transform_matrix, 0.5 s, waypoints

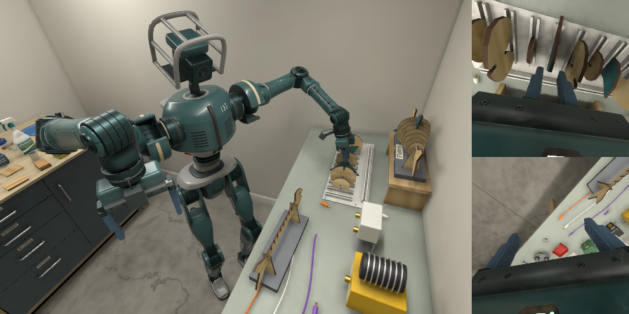R 474 -339 433, 0 0 -100, 12 99 0, 110. L 358 526 98, 23 12 -97, -49 87 0, 24. Base. Camera 879 -341 811, -71 40 -58, 55 82 -12
right matrix: -0.992 0.124 0.001 0.474 0.124 0.992 0.000 -0.339 -0.001 0.000 -1.000 0.433; gripper: 0.110
left matrix: -0.842 -0.491 0.225 0.358 -0.475 0.871 0.124 0.526 -0.257 -0.002 -0.966 0.098; gripper: 0.024
base: 0.000 0.000 0.000

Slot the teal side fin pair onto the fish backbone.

left matrix: -0.841 -0.491 0.225 0.356 -0.474 0.871 0.129 0.527 -0.260 0.002 -0.966 0.073; gripper: 0.015
